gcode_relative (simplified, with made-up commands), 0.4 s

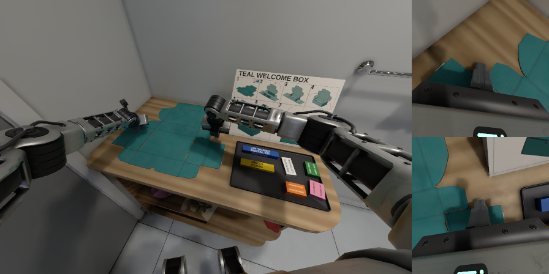R 559 -127 42, 31 -14 -94, -40 -92 0, 0. L 730 252 16, 70 7 -71, 11 -99 1, 0. Base. Head -8 46. Camera 120 -12 492, 69 -10 -72, -14 -99 0

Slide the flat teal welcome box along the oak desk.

T1 G91 G1 X-1.0 Y1.0 Z-26.4 A0.0 B0.3 C0.0 S0.3
T2 G91 G1 X-3.8 Y-1.0 Z-1.1
